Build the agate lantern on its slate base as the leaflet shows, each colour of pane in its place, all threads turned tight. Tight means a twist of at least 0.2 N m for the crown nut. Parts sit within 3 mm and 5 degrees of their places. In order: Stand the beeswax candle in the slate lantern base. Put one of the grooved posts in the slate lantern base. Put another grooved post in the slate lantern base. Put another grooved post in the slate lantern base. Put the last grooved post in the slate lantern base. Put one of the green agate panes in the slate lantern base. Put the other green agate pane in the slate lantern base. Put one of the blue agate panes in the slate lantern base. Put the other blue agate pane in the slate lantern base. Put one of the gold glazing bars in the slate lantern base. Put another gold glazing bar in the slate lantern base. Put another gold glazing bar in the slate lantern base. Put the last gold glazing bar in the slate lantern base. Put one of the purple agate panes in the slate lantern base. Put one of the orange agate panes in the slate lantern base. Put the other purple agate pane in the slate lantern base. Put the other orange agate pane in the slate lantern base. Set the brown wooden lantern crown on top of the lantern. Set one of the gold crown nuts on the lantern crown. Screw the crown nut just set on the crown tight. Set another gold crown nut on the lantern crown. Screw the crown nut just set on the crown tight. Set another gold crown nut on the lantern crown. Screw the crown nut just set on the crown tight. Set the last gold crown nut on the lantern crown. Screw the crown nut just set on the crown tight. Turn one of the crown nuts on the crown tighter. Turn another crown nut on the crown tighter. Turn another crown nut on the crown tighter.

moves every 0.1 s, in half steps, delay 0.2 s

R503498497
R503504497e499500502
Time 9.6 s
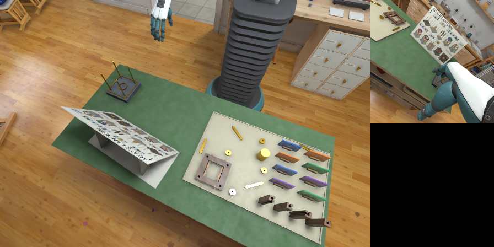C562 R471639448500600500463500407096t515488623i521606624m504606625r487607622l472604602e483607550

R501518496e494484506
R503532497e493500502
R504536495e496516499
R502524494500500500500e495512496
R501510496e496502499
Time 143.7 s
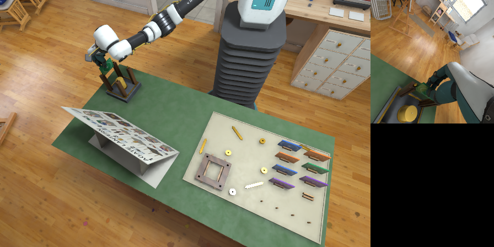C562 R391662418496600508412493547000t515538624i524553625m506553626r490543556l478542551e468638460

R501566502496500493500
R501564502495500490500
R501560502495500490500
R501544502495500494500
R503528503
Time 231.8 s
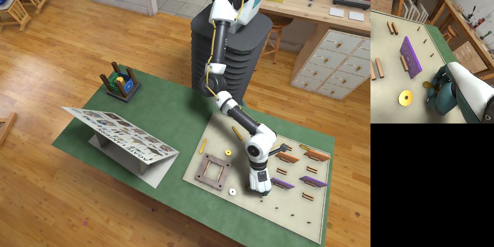C562 R568703283500600500522500402002t517535606i518558608m507545563r490542556l478541551e524654378

R499396502
R499380502
R499370502
R501370502
R501368502
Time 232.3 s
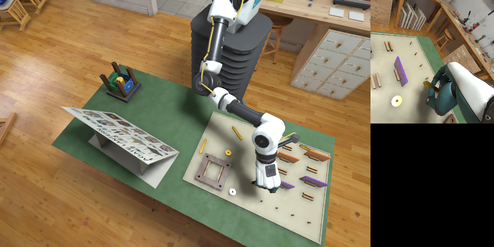C562 R567679282500600500522500402001t518535606i518558608m507545563r490543556l478541551e517647373

R501372502
R499390502
R499416502
R501448504
hold
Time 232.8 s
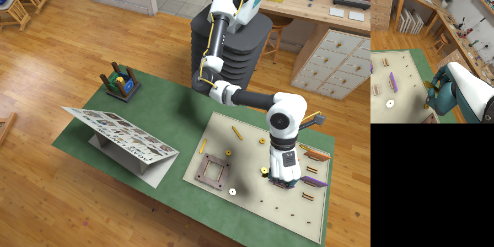C562 R568648282500600500521500402001t518535606i518558608m507545563r490543556l478541551e516635365

R499494502
hold
hold
B499500496
B497499489
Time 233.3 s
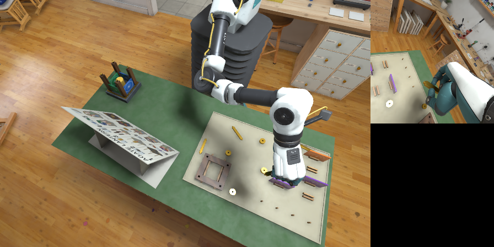C562 R567644282500600500522500402001t518535606i518558608m507545563r490543556l478541551e518633363

B494499480
B492498470
B489497460
B487497452
B485497446
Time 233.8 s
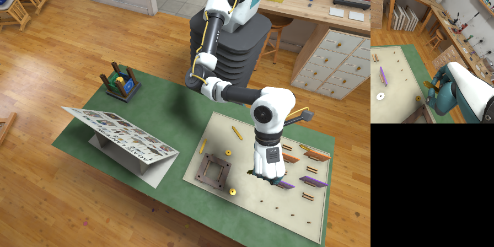C562 R551644284500600500514500401001t518535606i518558608m507545563r490543556l478541551e509633367

B482497438
B481496433
B480496427
B479496424
B478496420
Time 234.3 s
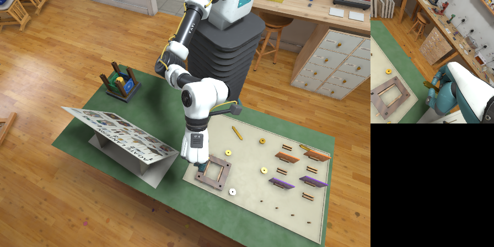C562 R500644295500600500492500400001t518535606i518558608m507545563r490543556l478541551e480633385

B477496418
B477496418
B477496420
B478496421
B479496425
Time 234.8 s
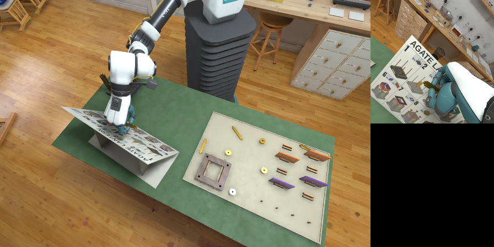C562 R438644328500600500462500407001t518535606i518558608m507545563r490543556l478541551e446633418

B480497428
B482497434
B483497440
B485497447
B488497454
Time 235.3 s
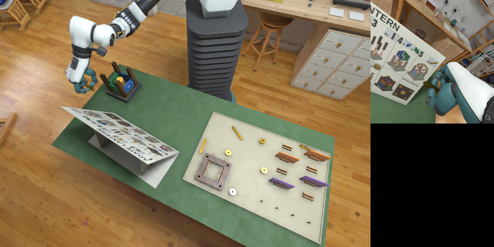C562 R394644372500600500439500421001t518535606i518558608m507545563r490543556l478541551e425633458

B490497462
B492498472
B495499481
B497500490
hold
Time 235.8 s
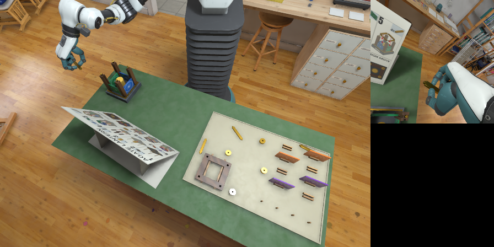C562 R375644400500600500428500431001t518535606i518558608m507545563r490543556l478541551e418633483

hold
hold
hold
hold
R503496503500498500500
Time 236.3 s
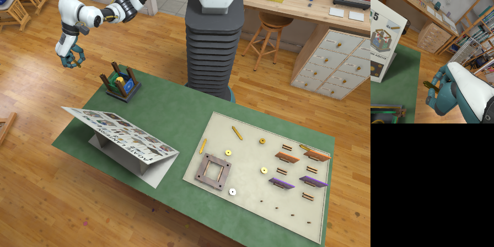C562 R374645402500600500427500432001t518535606i518558608m507545563r490543556l478541551e418633486

R511496505499486502500
R521498506499470502500
R536500505501454502500
R548500500501444504500
R556500494499440504500
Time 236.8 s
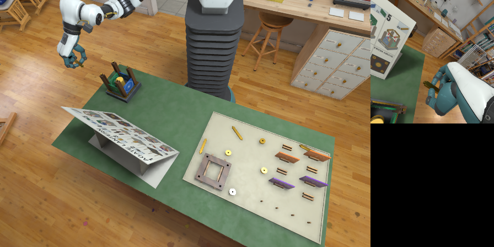C562 R376645402499600500438500422001t518535606i518558608m507545563r490543556l478541551e416630491

R559502493499438504500
R558502495498438501500
R555502498498438501500
R547502502497438503500
R544504507497436503500
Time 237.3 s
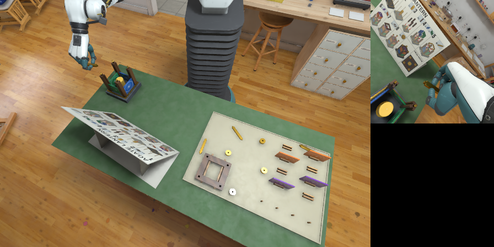C562 R390647401496600498489498401001t518535606i518558608m507545563r490543556l478541551e410618503

R535506515498438501500
R526508523498438501500
R517510532496438501500
R510512543496438501500
R498516554496438501500
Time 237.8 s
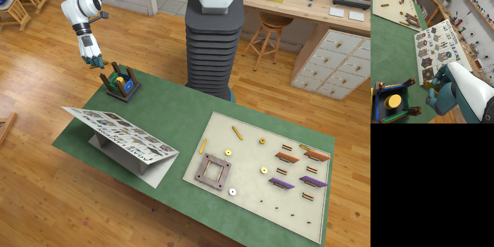C562 R399649404495600493545496411001t518535606i518558608m507545563r490543556l478541551e408609506

R489524562496438501500
R479538569498442499500
R475550568498452499500
R483554547498470499500
R495550522
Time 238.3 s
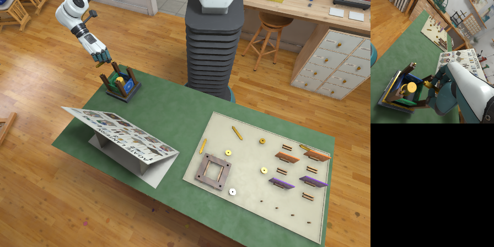C562 R396657419500599488584494447001t518535606i518558608m507545563r490543556l478541551e407604507

R504540507
R503528503502500501500t501506498
R503512503
R504502501
Rt501507497i502492495
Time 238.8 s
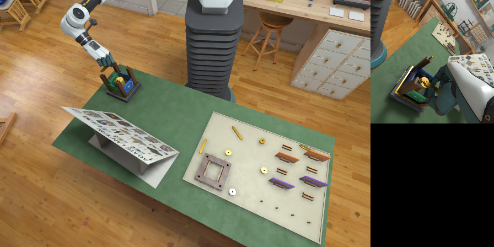C562 R395669423501599487589493455001t518535606i518558608m507545563r490543556l478541551e408612507

hold
hold
R501496502501496504500
R501494502502492507500
hold
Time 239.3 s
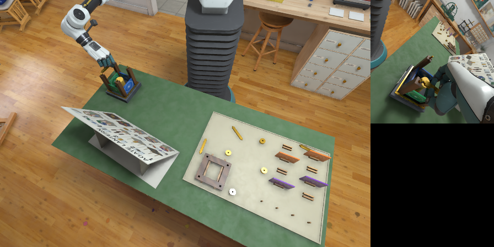C562 R395669423501599488589494455001t518535606i519557608m507545563r490543556l478541551e408613506

R504496501
hold
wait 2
R504498501499500502500
R504502501497502503500
hold
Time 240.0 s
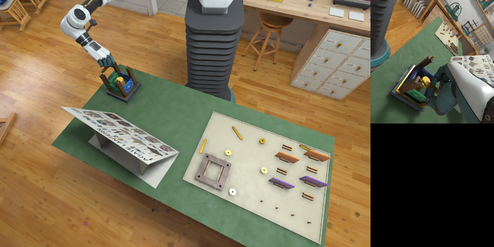C562 R394669423499599488590496458001t518535606i519557608m507545563r490543556l478541551e409614506

hold
R504500501
R502504501
R503502503
R505500506
